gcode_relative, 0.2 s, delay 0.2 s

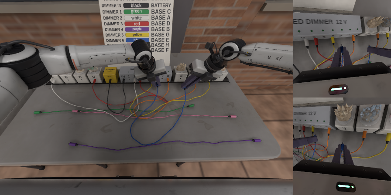R 562 -204 60, 22 32 -92, 3 -95 -32, 11. L 576 -56 61, 31 -29 -90, 3 -95 32, 11. Base. Head 0 53. Camera 145 0 506, 61 0 -79, 0 -100 0

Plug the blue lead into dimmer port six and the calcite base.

T1 G91 G1 X11.1 Y0.5 Z-2.5 A0.0 B0.5 C0.0 S0.0
T2 G91 G1 X6.2 Y-0.4 Z-3.0 A0.0 B0.0 C0.0 S0.0
